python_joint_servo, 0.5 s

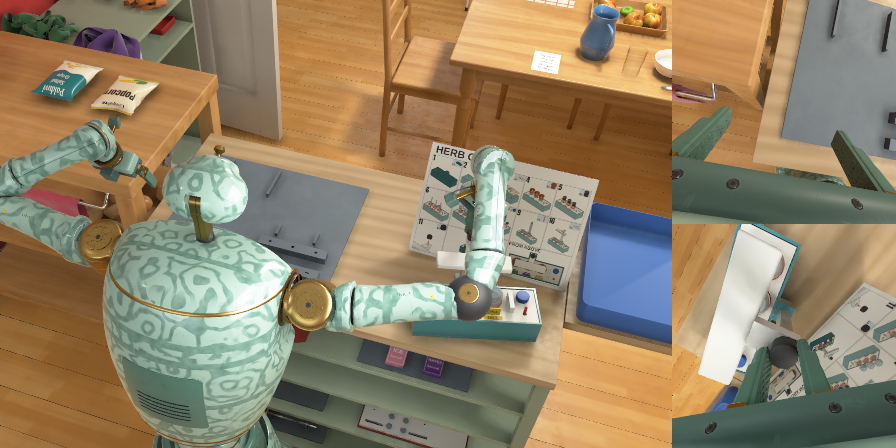R joints 146 78 -104 88 -151 159 160, 442 -521 238, 0 2 -100, 62 78 1, 29. L joints 123 89 -63 144 150 -126 102, 362 332 227, 44 -1 -90, 0 -100 1, 110. Torso joints 200. Base. Camera -713 -537 1391, 67 20 -72, 31 -95 2
right.servo_j([2.552, 1.365, -1.812, 1.533, -2.639, 2.777, 2.787])
right.gripper.move(0.029)
left.servo_j([2.145, 1.547, -1.099, 2.514, 2.623, -2.200, 1.772])
left.gripper.move(0.110)
torso.move(0.200)
base.move(0.000, 0.000, 0.000)

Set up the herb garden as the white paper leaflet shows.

right.servo_j([2.551, 1.367, -1.808, 1.534, -2.638, 2.776, 2.789])
right.gripper.move(0.039)
